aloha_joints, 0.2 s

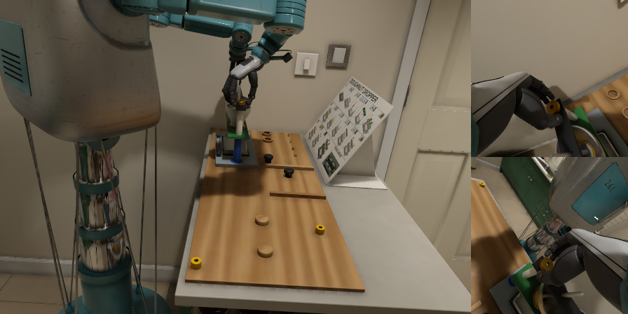R joints 87 37 -103 83 123 -88 -114, 388 -198 227, 0 0 -100, -91 42 0, 36, tips 16 22 124, 21 72 126, 4 72 125. L joints 77 -23 -83 25 37 -92 105, 564 -15 227, 0 0 -100, -57 -82 0, 36, tips 15 -21 124, 21 -72 125, 4 -72 126. Torso joints 489. Base. Camera -442 -932 532, 68 61 -41, 69 -72 7
[1.338, -0.401, -1.447, 0.440, 0.642, -1.612, 1.833, 0.37, 0.015, -0.021, 0.124, 0.021, -0.072, 0.125, 0.004, -0.072, 0.126, 1.516, 0.652, -1.806, 1.450, 2.148, -1.528, -1.997, 0.37, 0.016, 0.022, 0.124, 0.021, 0.072, 0.126, 0.004, 0.072, 0.125, 0.489, 0.000, 0.000, 0.000]

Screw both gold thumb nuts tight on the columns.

[1.338, -0.399, -1.448, 0.444, 0.642, -1.612, 1.832, 0.34, 0.015, -0.024, 0.124, 0.021, -0.069, 0.125, 0.004, -0.069, 0.126, 1.517, 0.653, -1.807, 1.451, 2.147, -1.527, -1.994, 0.34, 0.016, 0.025, 0.124, 0.021, 0.068, 0.126, 0.004, 0.070, 0.125, 0.489, 0.000, 0.000, 0.000]
